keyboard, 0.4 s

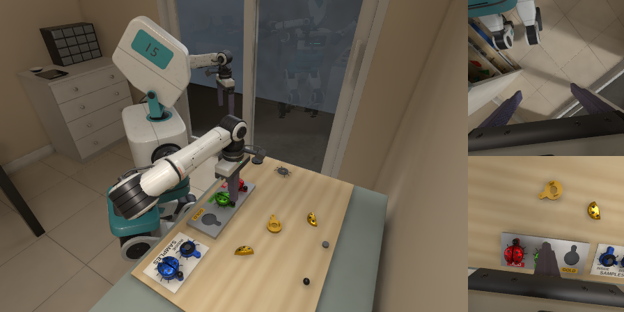R -5 601 610, 0 100 0, -52 0 -85, 0. L -47 583 1255, 0 100 0, -42 0 91, 128. Base. Camera 672, 0 58 81, 100 1 0

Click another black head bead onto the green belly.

R> f2 z27
